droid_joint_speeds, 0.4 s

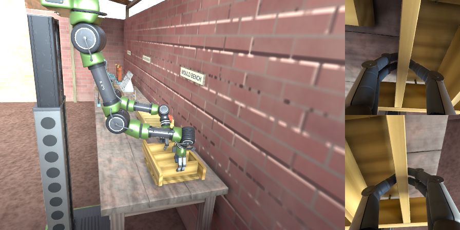R joints 16 13 74 38 -98 75, 524 -277 88, -1 0 -100, 1 -100 0, 11, tips 0 -14 144, 12 15 146, -12 15 146. L joints -21 15 70 39 -73 104, 522 -22 89, -1 0 -100, 1 -100 0, 11, tips 0 14 145, 12 -14 146, -12 -14 147. Torso joints 749. Base. Camera 89 -1248 745, 34 89 -31, 94 -33 8

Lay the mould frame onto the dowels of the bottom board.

[0.00, 0.02, -0.10, -0.01, 0.06, -0.05, 1.00, 0.000, 0.000, 0.000, 0.000, 0.000, 0.000, 0.000, 0.000, 0.000, 0.00, 0.02, -0.10, 0.02, 0.07, -0.07, 1.00, 0.000, 0.000, 0.000, 0.000, 0.000, 0.000, 0.000, 0.000, 0.000, 0.000, 0.000, 0.000, 0.000]
